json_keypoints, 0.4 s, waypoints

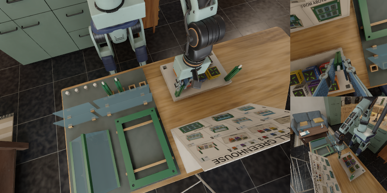R 539 182 139, 1 0 -100, 0 -100 0, 19. Base. Camera 749 -22 673, -37 7 -93, 30 95 -4
{"arm": {"points": [538.5, 182.5, 258.7, 539.5, 201.9, 138.6, 539.3, 162.7, 138.7]}, "base": [0.0, 0.0, 0.000]}

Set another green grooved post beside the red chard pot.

{"arm": {"points": [538.5, 182.6, 247.1, 539.6, 198.1, 127.1, 539.4, 166.7, 127.2]}, "base": [0.0, -0.1, 0.000]}
